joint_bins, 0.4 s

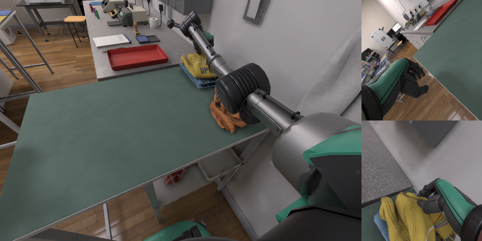R joints 77 16 -20 35 -20 -71 57, 743 -444 995, 16 -26 -95, 52 -80 30, 0, tips 18 45 122, 23 60 126, 4 58 125, -12 53 122, -28 54 109. L joints 9 61 9 118 66 -66 3, 498 331 978, 16 -6 -98, -93 32 -17, 27, tips 15 -26 125, 21 -67 125, 4 -68 125, -13 -68 121, -28 -70 109. Torso joints 252. Base. Head -25 42. Camera 126 -35 1303, 59 -31 -74, -42 -91 5

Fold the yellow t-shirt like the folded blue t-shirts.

120 136 128 141 126 130 127 0 128 128 128 128 128 128 128 127 128 128 128 128 128 128 128 128 128 128 128 128 128 128 72 128 128 128 128 128 128 128 128 128 128 128 128 128 128 128 128 128 128 128 128 128
